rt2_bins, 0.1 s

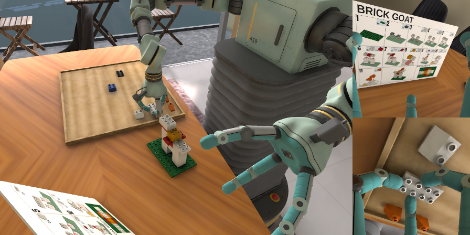R 435 -142 758, 0 0 -100, -8 -100 0, 32, tips 0 -22 131, 22 11 133, -22 11 133. L 539 398 1049, 92 -2 -39, 30 -57 76, 142, tips 0 82 147, 71 -41 147, -71 -41 147. Base. Camera 718 524 1345, -38 -66 -65, -88 47 4

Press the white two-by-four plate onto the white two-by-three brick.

0 130 133 141 128 128 119 225 128 128 128 128 128 128 128 128 128 128 128 128 128 128 128 0 128 128 128 128 128 128 128 128 128 128 128 128
